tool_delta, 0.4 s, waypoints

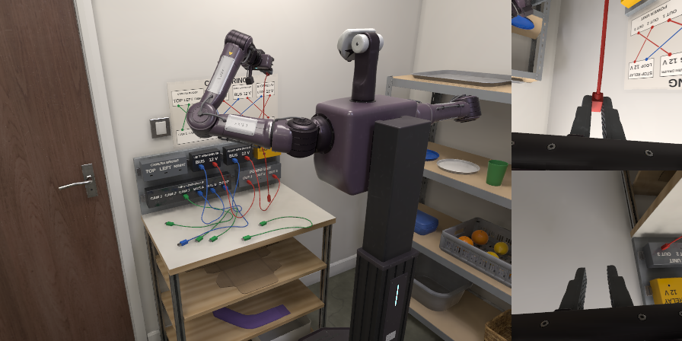R 437 580 1699, -50 65 58, -76 0 -65, 26. L 45 157 1488, 42 42 80, -88 0 47, 12. Base. Camera 792, -1 36 93, 100 2 0

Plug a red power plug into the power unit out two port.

R500500500 L500500500500500500488 B500500500
